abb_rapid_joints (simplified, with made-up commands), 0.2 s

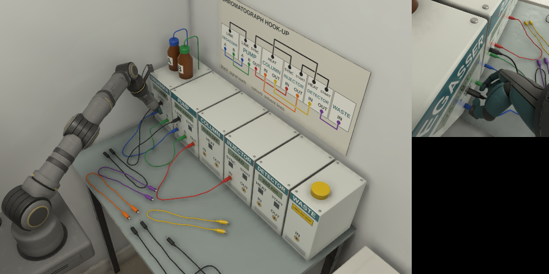R joints -14 61 39 40 126 -75 -31, 642 254 122, 47 46 -75, -1 -85 -53, 11, tips 14 23 91, 15 56 91, 6 38 55. Torso joints 536. Base. Camera 21 -898 1163, 44 59 -68, 80 -61 -1
MoveAbsJ [-14.4,61.4,39.0,40.2,125.7,-74.6,-31.4], v10, fine, tool0;
g_MoveTo 11.4;
Set_thumb [14.0,22.5,90.7];
Set_index [14.8,55.5,91.3];
Set_middle [5.6,37.5,55.4];
Set_torso [536.2];
Set_base [0.0,0.0,0.0];

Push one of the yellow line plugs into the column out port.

MoveAbsJ [-13.2,59.8,39.6,42.5,126.4,-74.8,-31.4], v50, fine, tool0;
g_MoveTo 12.5;
Set_thumb [14.1,22.1,90.0];
Set_index [14.1,56.6,91.4];
Set_middle [5.6,37.5,60.4];
Set_base [0.1,0.1,0.0];
